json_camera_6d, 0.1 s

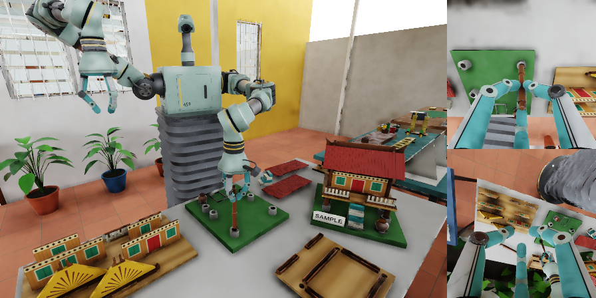R -343 -121 640, 2 94 33, 90 -16 40, 29, tips 0 -23 147, 20 11 147, -20 11 147. L 33 146 678, 2 94 33, -38 32 -87, 6, tips 0 12 146, 9 -5 146, -10 -5 146. Base. Camera 530, -2 -94 -33
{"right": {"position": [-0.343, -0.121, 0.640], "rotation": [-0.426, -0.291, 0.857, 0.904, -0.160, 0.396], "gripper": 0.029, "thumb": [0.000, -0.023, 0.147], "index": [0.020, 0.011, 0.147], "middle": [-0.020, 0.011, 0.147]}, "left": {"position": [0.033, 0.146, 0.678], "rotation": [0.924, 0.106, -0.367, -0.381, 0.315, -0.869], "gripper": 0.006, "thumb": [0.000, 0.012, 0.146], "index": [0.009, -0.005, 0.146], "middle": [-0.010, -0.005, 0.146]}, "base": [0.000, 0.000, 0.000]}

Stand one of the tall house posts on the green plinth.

{"right": {"position": [-0.342, -0.121, 0.640], "rotation": [-0.426, -0.291, 0.857, 0.904, -0.159, 0.396], "gripper": 0.030, "thumb": [0.000, -0.023, 0.147], "index": [0.020, 0.011, 0.147], "middle": [-0.020, 0.011, 0.147]}, "left": {"position": [0.033, 0.148, 0.681], "rotation": [0.924, 0.114, -0.364, -0.381, 0.312, -0.870], "gripper": 0.000, "thumb": [0.000, 0.001, 0.139], "index": [-0.006, 0.002, 0.136], "middle": [0.005, 0.004, 0.137]}, "base": [0.000, 0.000, 0.000]}
